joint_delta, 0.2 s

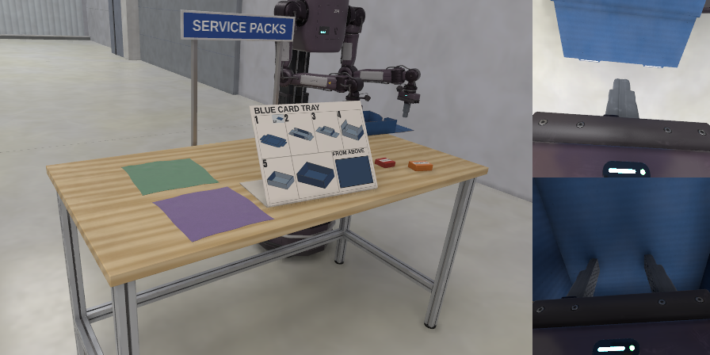R joints 0 2 -45 94 33 -93 -72, 359 -3 15, 0 0 -100, 99 -10 0, 59. L joints -2 0 19 102 5 -100 -119, 415 355 60, 0 0 -100, -100 10 0, 0. Torso joints 845. Base. Camera 1780 -1538 533, -75 55 -37, 57 82 7

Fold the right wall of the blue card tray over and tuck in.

R492491511481495520492501 L500495502461496540502500 T499 B500500500
